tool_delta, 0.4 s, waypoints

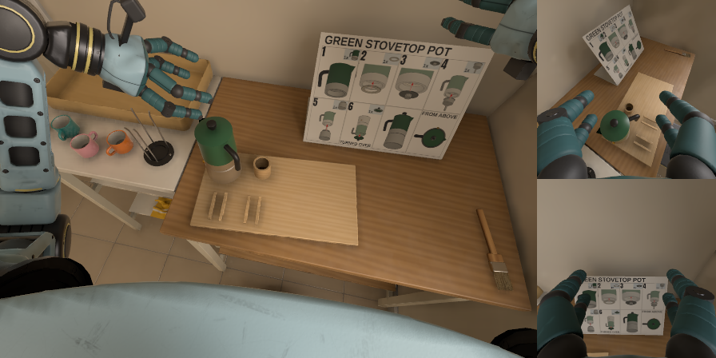R 340 226 399, 14 34 93, 99 0 -14, 105, tips 19 -60 131, 19 61 131, -19 60 131, -19 -60 131. L -129 315 348, 74 62 26, 33 0 -94, 85, tips 19 51 131, 19 -50 131, -19 -50 131, -19 50 131. Base. Head 8 62. Camera 674, 0 88 47, 100 0 0

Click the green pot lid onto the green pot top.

done
